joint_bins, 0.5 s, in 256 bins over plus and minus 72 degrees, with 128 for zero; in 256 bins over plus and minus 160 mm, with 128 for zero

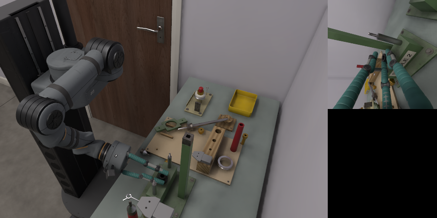R joints -5 98 86 125 66 87 -29, 490 -159 76, 96 8 -26, -5 -88 -47, 29. Torso joints 799. Base. Camera 654 -574 805, -26 68 -68, 93 36 0

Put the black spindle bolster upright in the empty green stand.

128 128 129 127 129 128 128 88 128 128 128 128
